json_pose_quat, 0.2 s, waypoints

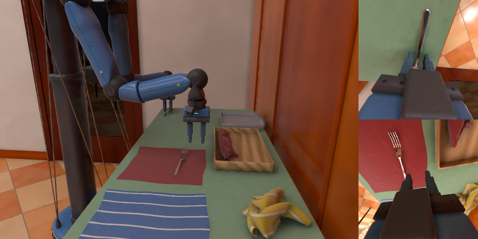R 530 -271 114, 0 0 -100, 100 1 0, 36. L 278 487 22, 0 0 -100, -100 8 0, 29. Base. Camera 597 -1183 468, -14 95 -29, 99 14 -1
{"right": {"position": [0.530, -0.271, 0.114], "rotation": [0.000, 0.704, 0.710, 0.000], "gripper": 0.036}, "left": {"position": [0.278, 0.487, 0.022], "rotation": [0.001, 0.679, -0.734, -0.001], "gripper": 0.029}, "base": [0.000, 0.000, 0.000]}

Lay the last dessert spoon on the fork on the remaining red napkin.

{"right": {"rotation": [0.004, 0.704, 0.710, 0.005]}, "left": {"position": [0.279, 0.487, 0.022], "rotation": [0.001, 0.680, -0.733, -0.001], "gripper": 0.017}}
